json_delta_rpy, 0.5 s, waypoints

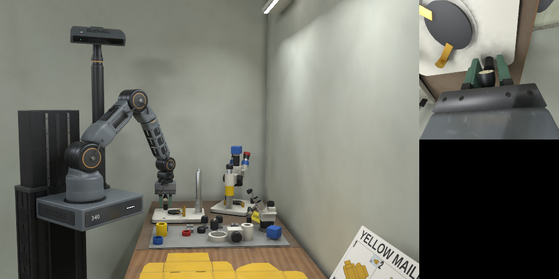R 119 399 851, 0 0 -100, -78 -62 0, 30. Base. Camera 1277 -910 1306, -57 82 -9, 82 57 1

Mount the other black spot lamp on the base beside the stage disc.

{"arm": {"position": {"x": 19.6, "y": 4.5, "z": 126.7}, "rotation": {"roll": 0.9, "pitch": 0.6, "yaw": 11.0}}}
